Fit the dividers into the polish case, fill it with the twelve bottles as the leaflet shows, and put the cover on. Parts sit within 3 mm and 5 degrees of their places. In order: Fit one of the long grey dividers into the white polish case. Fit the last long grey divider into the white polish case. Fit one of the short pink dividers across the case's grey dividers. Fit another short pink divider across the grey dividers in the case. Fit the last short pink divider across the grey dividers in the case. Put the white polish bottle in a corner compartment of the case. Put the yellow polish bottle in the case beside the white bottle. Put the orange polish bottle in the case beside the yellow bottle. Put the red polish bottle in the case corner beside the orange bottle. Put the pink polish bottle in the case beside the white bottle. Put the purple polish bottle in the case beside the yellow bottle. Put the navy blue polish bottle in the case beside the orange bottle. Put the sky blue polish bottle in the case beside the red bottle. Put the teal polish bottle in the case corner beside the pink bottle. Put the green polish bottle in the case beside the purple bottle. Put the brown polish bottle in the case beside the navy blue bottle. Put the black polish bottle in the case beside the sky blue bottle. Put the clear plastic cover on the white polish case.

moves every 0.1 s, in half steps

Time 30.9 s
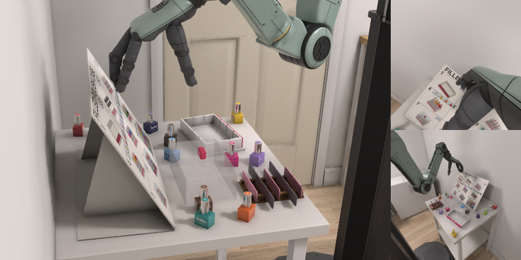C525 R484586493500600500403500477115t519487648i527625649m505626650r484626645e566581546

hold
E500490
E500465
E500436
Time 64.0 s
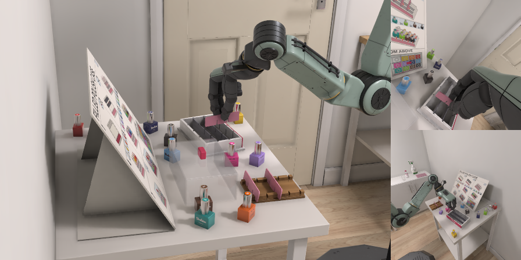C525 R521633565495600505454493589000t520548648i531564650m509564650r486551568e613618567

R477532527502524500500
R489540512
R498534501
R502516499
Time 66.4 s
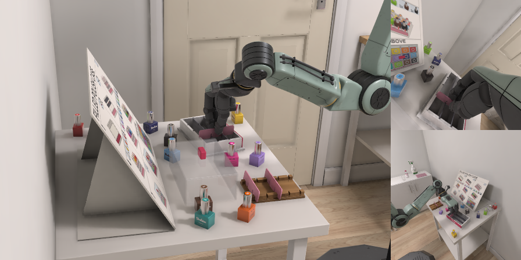C525 R519644568495600507459491591000t520548648i531564650m509564650r486551568e613618568

R500508500
hold
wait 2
Rt501505498i499497499m499497499
Rt499500500i500499500m500499500
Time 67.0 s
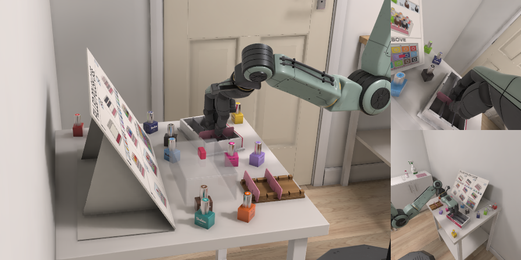C525 R519645568495600507459491591000t520547648i531564650m509564650r486551568e614618568

Rt500499500i500501500m500501500
hold
Rt500499500i500501500m500501500
Ri500502500m500501500
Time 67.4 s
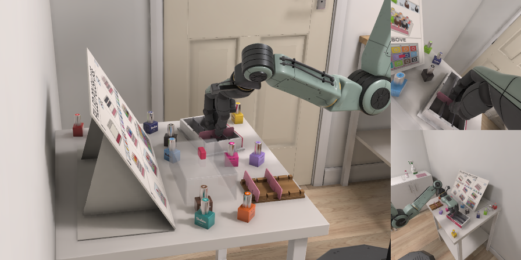C525 R519645568495600507459491591001t519546648i531566650m509565650r486551568e614618568

Rt500497500i500503500m500503500
hold
Rt500499500i500502500m500503500r500498505
Rr501497508
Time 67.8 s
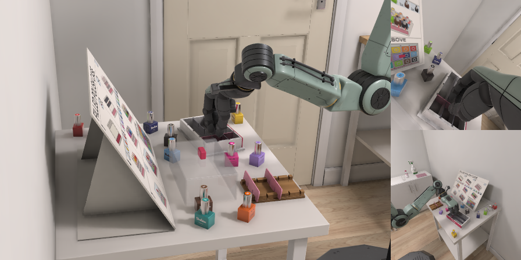C525 R519645568495600507459491591007t519543648i531569650m509569650r486551569e614618568

R500488500500498500500t500499500i500501500r501497508
R500466498500496500500t500499500r500499506
R507458487500488498500r500500504
R518468467500476498500
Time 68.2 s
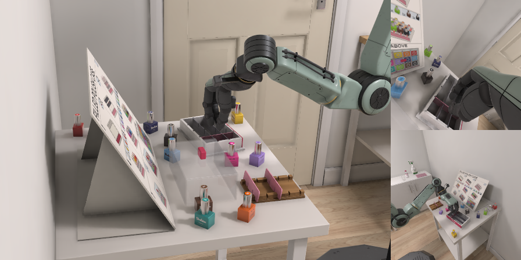C525 R520639567495600507455492589008t519542648i531570650m509569650r486548578e613618567

R526484453500466500500
R529494447500464500500r500500501
R529500447498464500500
R527500447498464500500
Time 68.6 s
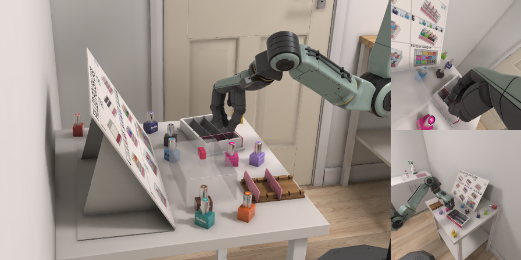C525 R526637555494600506433492574008t519542648i531570650m509569650r487548579e621620568

R529500447498464500500
R529500445499464498500
R529500445500464500500
R529502447500464500500
